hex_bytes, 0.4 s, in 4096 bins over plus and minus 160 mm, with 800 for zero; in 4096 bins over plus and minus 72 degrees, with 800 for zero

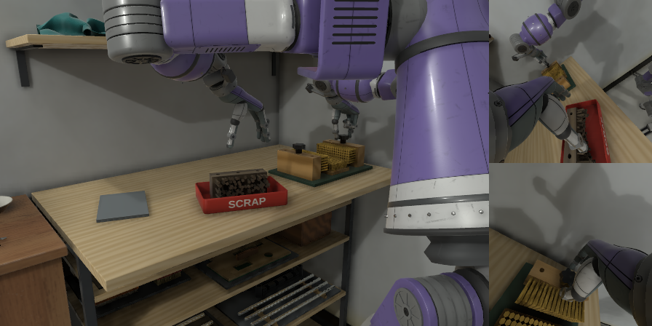R 339 247 1296, 0 100 0, 84 0 54, 29, tips 15 17 124, 15 78 125, 7 44 71, -10 40 63. L 9 185 918, 0 100 0, -79 0 -61, 96, tips 15 9 124, 21 -103 125, 4 -103 125, -12 -103 121. Base. Camera 1158, 0 26 97, 100 1 0

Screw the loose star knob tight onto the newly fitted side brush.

8018008077FD7FE54FB2D80080080080080080080080080080080280F800800800800800800000800800800800800800800800800800800800800800800
